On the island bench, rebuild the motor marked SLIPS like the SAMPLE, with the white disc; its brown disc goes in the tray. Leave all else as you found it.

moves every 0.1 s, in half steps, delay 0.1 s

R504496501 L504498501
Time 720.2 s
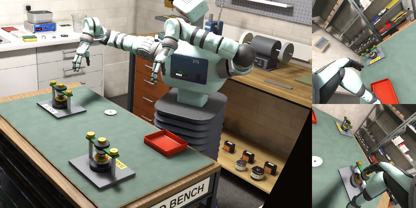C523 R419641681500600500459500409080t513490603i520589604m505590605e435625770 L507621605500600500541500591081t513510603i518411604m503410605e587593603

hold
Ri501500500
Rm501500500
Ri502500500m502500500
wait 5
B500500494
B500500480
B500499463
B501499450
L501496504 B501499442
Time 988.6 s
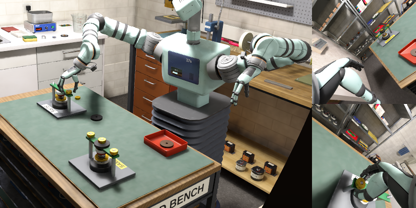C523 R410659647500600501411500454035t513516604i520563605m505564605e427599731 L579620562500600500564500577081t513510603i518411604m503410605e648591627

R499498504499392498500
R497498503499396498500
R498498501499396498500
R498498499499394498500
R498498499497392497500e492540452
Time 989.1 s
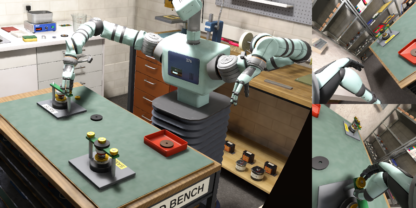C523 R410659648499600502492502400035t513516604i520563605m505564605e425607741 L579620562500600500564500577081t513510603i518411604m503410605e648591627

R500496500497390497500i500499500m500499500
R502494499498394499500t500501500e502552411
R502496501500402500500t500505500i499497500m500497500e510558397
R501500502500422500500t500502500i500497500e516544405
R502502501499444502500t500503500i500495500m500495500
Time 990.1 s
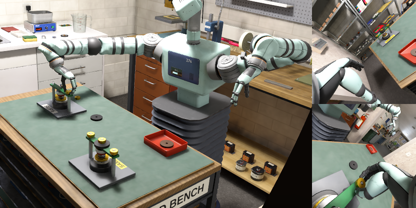C523 R410659647500600500583500444023t513521604i520557605m505557605e425626719 L579621562500600500564500577081t513510603i518411604m503410605e648591628

R499498504500602500500t501510498i499495499m500494498
R499498502499606502500t501513497i499493498m500493497
R499498502499608502500
R501498502498608499500t500512497i499492498m499492497
R501498502498606499500
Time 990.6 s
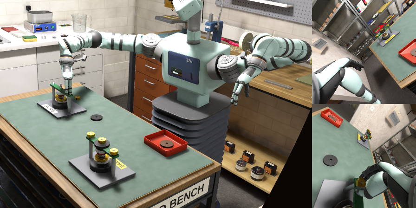C523 R410660647500600502502502400020t513524604i520556605m506557605e423621741 L579620562500600500564500577081t513510603i518411604m503410605e648591627

R499498502498606501500
R499496502498606501500m500492498
R499496504498600501500
R499498504499592502500
R499496504500580500500
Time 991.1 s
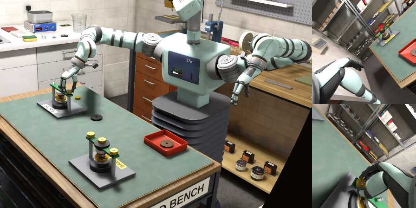C523 R410659647500600500417500444020t513523604i520556605m505556605e424614736 L579621562500600500564500577081t513510603i518411604m503410605e648591627

R499496504500570500500t500508498i499496499m500495498
R501498504500560500500
R501496504499550502500e512478453
R501496504499540502500t501510498i499495499m499494498
R501496504500532500500t502511497m499493498
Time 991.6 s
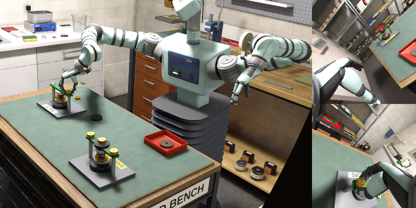C523 R410660647500600500400500504020t512523604i520555605m506557605e426609721 L579621561500600500564500577081t513510603i518411604m503410605e648591627

R500496506500520500500t503513496i499494498m499492497
Rt504513496
hold
hold
R500496506501514498500
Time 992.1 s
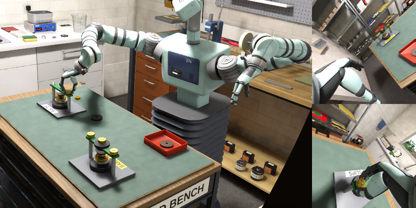C523 R410659646499600500402499519020t511523604i520555605m506557605e427607717 L579621561500600500564500577081t513510603i518411604m503410605e648591628

R501496504501528498500
R501498504498536499500
R501496504498538499500t505513497
R501496504500536500500
R503498505500530500500e518474468
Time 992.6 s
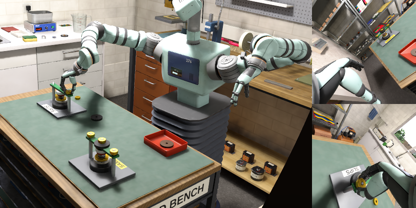C523 R410659646500600500409500542020t510523604i520555605m506557605e430604711 L579621561500600500564500577081t513510603i518411604m503410605e648591628

R503496505498518499500t507513496m499491497
hold
hold
Rt506510498i498496499m500493498
Rt502503500i499499500m500498500
Rt500499500i500501500m500501500
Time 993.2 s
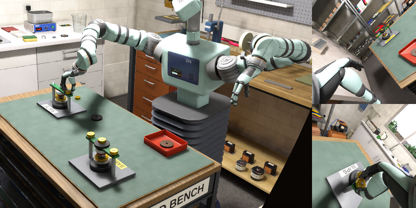C523 R410659646500600500416500554020t510523604i521555605m505557605e432600707 L579621562500600500564500577081t513510603i518411604m503410605e648591628

Rt500499500i500501500m500502500
Rt500498500i500502500
Rt500498500i500502500m500503500
Rt501494500i500505500m500505500
Rt502494500i499506500
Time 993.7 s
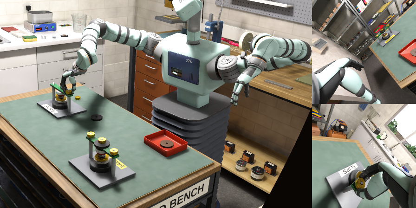C523 R410659647500600500416500555026t510521604i521558605m505560606e432600707 L579620562500600500564500577081t513510603i518411604m503410605e648591628

hold
Rt502498500i499502500
hold
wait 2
R499490504
R499482504t500499500i500501500
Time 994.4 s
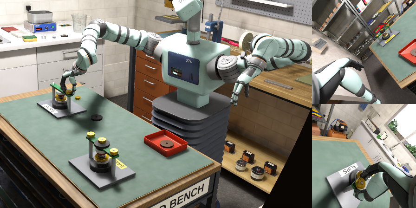C523 R410659647500600500416500555035t512515604i520563605m505564606e432600707 L579621562500600500564500577081t513510603i518411604m503410605e648591627

R501472502
R500464506500498500500e509474498
R500456521500484500500e503464526
R503452539500468500500
R501468559500462500500
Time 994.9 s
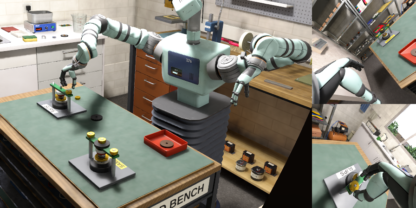C523 R410652648500600500414500550037t512515604i520564605m505564606e433594711 L579621561500600500564500577081t513510603i518411604m503410605e648591628

R499488573500462500500
R500496577500464500500
R502498578501464498500
R502500578501462498500
R502502576500462500500
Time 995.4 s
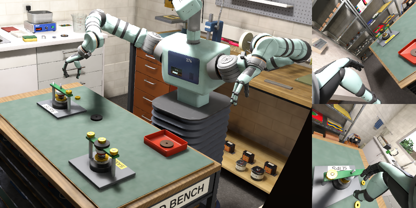C523 R410648667500600500401500516037t512515604i520564605m505564606e429595738 L579620562500600500564500577081t513510603i518411604m503410605e648591627

R503510574502462501500
R501522571502462499500
R500538561501464498500
R502552549500464500500
R501562532500462500500
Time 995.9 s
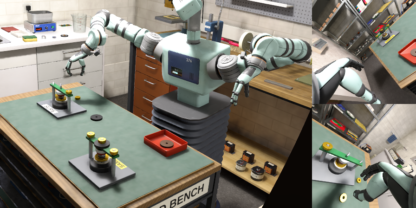C523 R411654686500600500402500480037t512515604i520564605m505564606e433600765 L579620562500600500564500577081t513510603i518411604m503410605e648591627

R501568517501462498500
R502572509501462498500
R501572504500462500500
R501558502498462499500
R501544502498466499500
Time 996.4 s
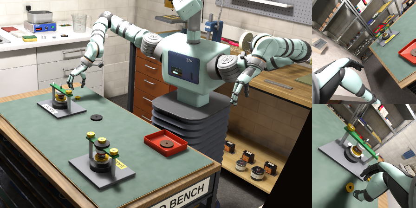C523 R411673690500600501416500446037t512515604i520564605m505564606e436603773 L579621562500600500564500577081t513510603i518411604m503410605e648591627

R501522502498480499500
hold
R502498501500498500500
hold
hold
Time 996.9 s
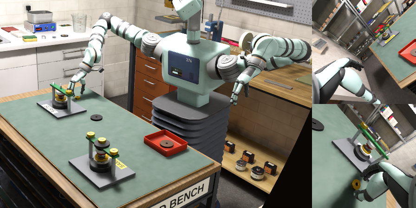C523 R411680691500600500426500432037t512515604i520564605m505564606e436604774 L579620562500600500564500577081t513510603i518411604m503410605e648591627

R502506499
R503516497500502500500t501502500i500497500m500496499
R502518499t501505500i500495500m500495499
R502516501
Rt500501500i499500500m501500500
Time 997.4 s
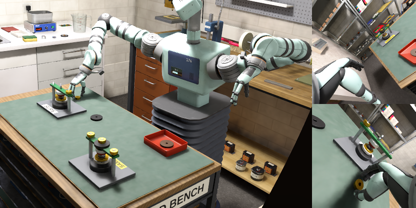C523 R411683690500600500426500433033t513516604i520562605m505561605e435606772 L579620562500600500564500577081t513510603i518411604m503410605e648591627

Rt500505500i499498500m500497500
R501498502t500499500i500499500m501500500
Rt500504500i500497500m500498500
Rt500501500m500499500
Rt500504500i500496500m500496500
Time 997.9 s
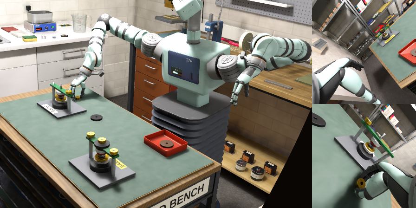C523 R411684690500600500426500433025t513520604i520558605m506558605e434606772 L579620562500600500564500577081t513510603i518411604m503410605e648591627

Rt500501500i500499500m500499500
Rt500506499i500498499m500498499
Rt501510498i500497499m500497499
hold
Rt501509498i499495499m500495499
Rt500509498i499494499m499494498
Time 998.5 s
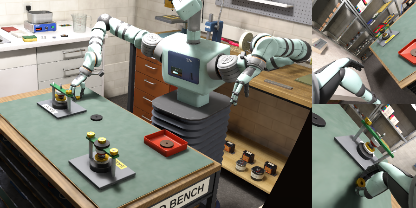C523 R411684690500600500426500433021t513523604i520557605m506557605e434606772 L579620562500600500564500577081t513510603i518411604m503410605e648591627

Rt500510498
Rt501511497i499494499m500494498
R499490502i499493499
R501480502t501512497
R502466501500492500500m500494498
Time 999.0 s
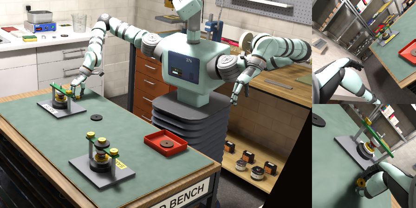C523 R411684690500600500426500433020t513523604i520556605m505556605e434606772 L579620562500600500564500577081t513510603i518411604m503410605e648591627

R502456501498476499500
R501450502500466500500
R499446502500464500500
R500448500500462500500
R500450500500462500500
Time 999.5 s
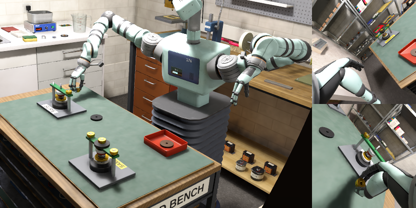C523 R411672690500600500443500418020t513523604i520556606m506556605e439602777 L579620562500600500564500577081t513510603i518411604m503410605e648591627

R500450500500462500500
R498448499500464500500
R495450496500464500500
R489452495500462500500
R485456489498462499500
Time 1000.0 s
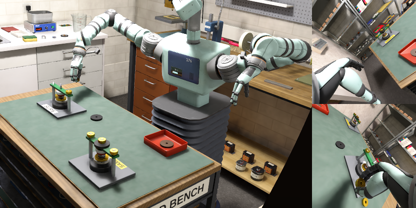C523 R410659689500600500475500403020t513523604i520556606m506556605e441601779 L579620562500600500564500577081t513510603i518411604m503410605e648591627

R479460485500462500500
R472466481500464500500t501511497i500494498m499495499
R469472478500464500500
R466478475500464500500
R464484474500464500500m500495498
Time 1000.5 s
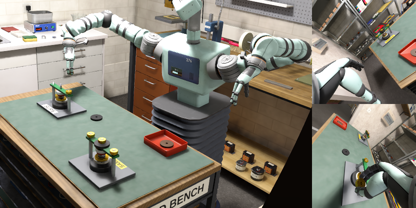C523 R403649685500600500510500401020t513523604i520556605m505556605e435602770 L579620562500600500564500577081t513510603i518411604m503410605e648591627

R464492474499464502500e472504433
R461496476499464502500e473512429
R460494473499464502500e471532422
R460496473499464502500t502512497m500495498e472554414 Le499502498
R467502478502464501500e477562410
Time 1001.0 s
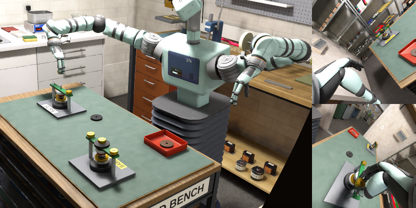C523 R392647677500600500544500410020t513523604i520556605m505556605e427606751 L579620562500600500564500577081t513510603i518411604m503410605e648591627

R475510486502464501500i499493498e487554412
R485512493499474502500e492536435
R496506499499488502500
hold
hold
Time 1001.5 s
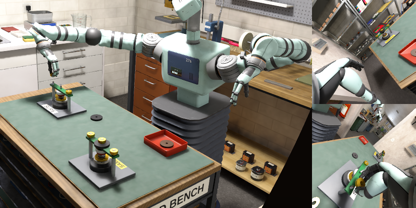C523 R386650673500600499567499426020t513523604i520556605m505555605e423617734 L579620562500600500564500577081t513510603i518411604m503410605e648591628

R501496502502502501500
hold
hold
R501504498
R501510498
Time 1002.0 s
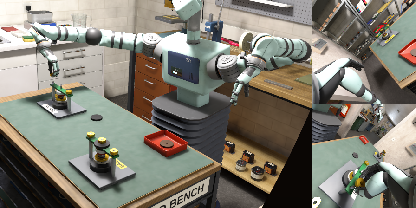C523 R386650673500600500566500425020t513523604i520556605m505555605e423617734 L579621562500600500564500577081t513510603i518411604m503410605e648591627

R502514501
R501514502e497518495
R501512502e499522496
R502510501e499518496
R501506502e499512496
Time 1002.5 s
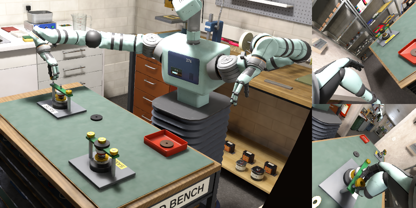C523 R386654672500600500566500425020t513523604i520556605m505555605e423621733 L579621562500600500564500577081t513510603i518411604m503410605e648591627

R501504502t501513496i498493498e501510496
Re502510494
R504502501
R503504503t501514496m500494498
R501504502i499492498
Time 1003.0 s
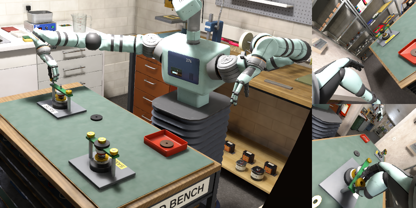C523 R386656672500600500566500425020t513523604i520556605m505556605e423624733 L579620562500600500564500577081t513510603i518411604m503410605e648591627

hold
hold
hold
R502504501
R502512501500502500500
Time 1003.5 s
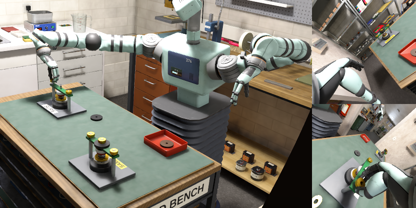C523 R386657672500600500566500425020t513523604i520556605m505555605e423624733 L579620562500600500564500577081t513510603i518411604m503410605e648591627

R501508502500518500500
R501500502500540500500
R501498502500564500500
R501498502499584502500
R501500502498598501500
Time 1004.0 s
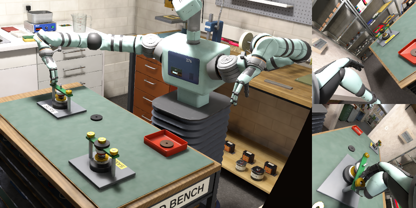C523 R386659672500600501542501409020t514523604i520556605m505555605e423625743 L579620562500600500564500577081t513510603i518411604m503410605e648591627

R503500503498604499500
R504500501500608500500
R502500501500608500500
R504500501498608499500
R504500501499610502500
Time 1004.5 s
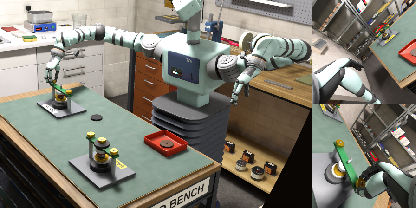C523 R386659673500600501447501415020t512523604i520556605m505555605e427616760 L579620562500600500564500577081t513510603i518411604m503410605e648591627

R502500501499610502500
R502498501500610500500
R502498501502610501500
R500500500502608501500
R500498500502602501500
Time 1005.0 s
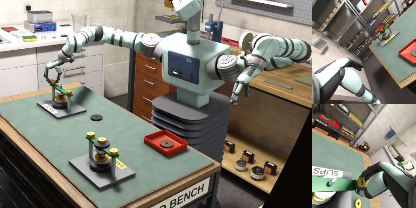C523 R386659673501600499400501503020t512524604i520556605m505556605e424615746 L579620562500600500564500577081t513510603i518411604m503410605e648591627

R502498501504592501500t502511498i499494499m500496499
R502500501504572501500t501504500i500498500m500499500e507470427
R502498501502552501500t500499500i500501500m500501500e513452443
R499498502502528499500t500498500m500501500
R499498502501510498500t500498500i500502500m500501500
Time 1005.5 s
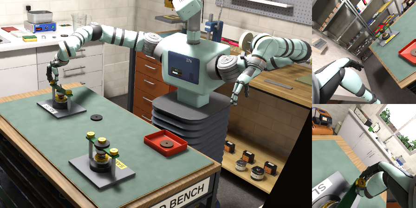C523 R386659672500600500431500573022t512522604i520558606m505557605e426607726 L579620562500600500564500577081t513510603i518411604m503410605e648591627

R501498502500502500500t500498500i500502500m500502500
Rt500495500i500505500m500505500
Rt501495500m500506500
Rm500504500
hold
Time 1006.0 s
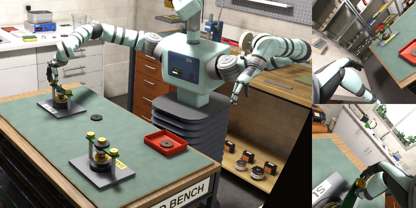C523 R386659672500600500433500574031t512518604i520562606m505562605e426607726 L579620562500600500564500577081t513510603i518411604m503410605e648591627

R499496502500496500500
R499496502500478500500t500499500
R501498502500458500500
R503498505500434500500
R503498505498416499500e496512574
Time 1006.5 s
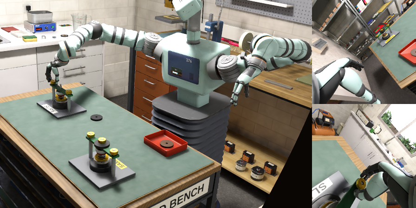C523 R386659672500600500421500562034t512516604i520563606m505563605e425608730 L579621562500600500564500577081t513510603i518411604m503410605e648591627

R501496504498402499500
R501496502500394500500
R501496502500392500500
R499498504499392498500
R499496504499390498500
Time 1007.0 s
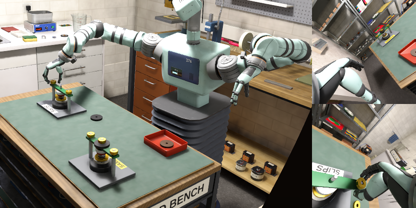C523 R387659672500600501403500474035t512516604i520563606m505563605e426611752 L579620562500600500564500577081t513510603i518411604m503410605e648591627

R499496502498390499500
R499496502498392499500
R498498501499392498500
R498498501499392498500
R500496500496392499500t500502500i500497500m500497500
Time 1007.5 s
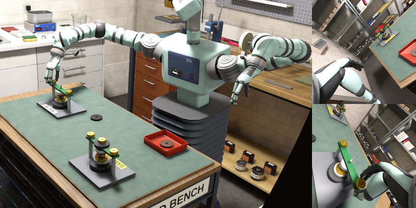C523 R386659673500600502473502404035t512516604i520563606m505563605e427614758 L579620562500600500564500577081t513510603i518411604m503410605e648591627

R500496500498398499500t501504500m500498500
R502496501500408500500t501509499i500495499m500496499
R504496501500428500500t500504500i500495500m500496500
R504498501502456501500t500504500i500495500m500495500e498522437
R502498501502496501500t500498500i500499500
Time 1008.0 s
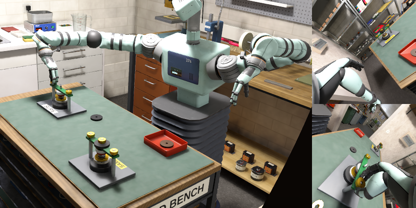C523 R386659673501600499558499418025t513522604i520558605m505560605e423622739 L579620562500600500564500577081t513510603i518411604m503410605e648591627

R501498502502534501500t500502500i500499500m500500499
R503498505502564501500t500508498i499497499m500498499
R503498505502586501500t501514496i499494498m500496498
R501498502499600502500t501513496i499493498m500495498
R501496502499608502500t501512497i499492498m500493498
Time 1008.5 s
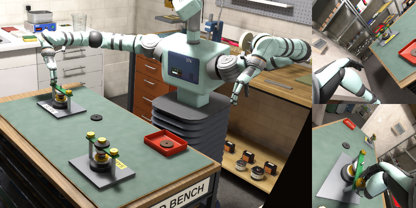C523 R386659673500600501524501403021t513523604i520557605m505557604e424623749 L579620562500600500564500577081t513510603i518411604m503410605e648591627

R502496501499610502500
R502498501498608501500
R502498501498608499500t501512497
R502498501500610500500
R502496501499610502500
